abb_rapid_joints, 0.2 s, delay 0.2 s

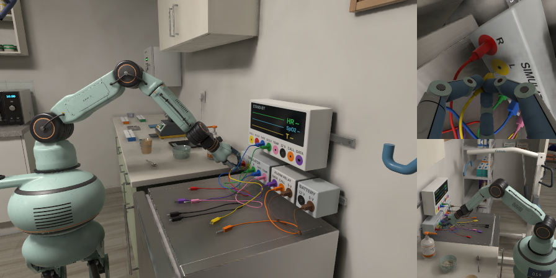R joints 111 54 86 107 21 -57, -234 -728 84, 0 -75 -66, -86 -33 39, 5, tips 0 -14 146, 4 1 142, -11 7 145. Torso joints 281. Base. Camera -1205 -197 483, 90 -36 -24, -37 -93 0
MoveAbsJ [110.7,54.3,86.1,107.0,20.9,-57.3], vmax, fine, tool0;
g_MoveTo 4.5;
Set_thumb [0.0,-13.8,145.8];
Set_index [3.8,1.5,142.0];
Set_middle [-10.9,6.8,145.0];
Set_torso [281.1];
Set_base [0.0,0.0,0.0];

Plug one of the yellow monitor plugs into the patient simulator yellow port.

MoveAbsJ [110.8,54.4,86.1,108.2,21.4,-58.4], vmax, fine, tool0;
g_MoveTo 0.0;
Set_thumb [0.0,-8.1,143.6];
Set_index [3.3,2.4,142.9];
Set_middle [-4.3,2.2,142.3];
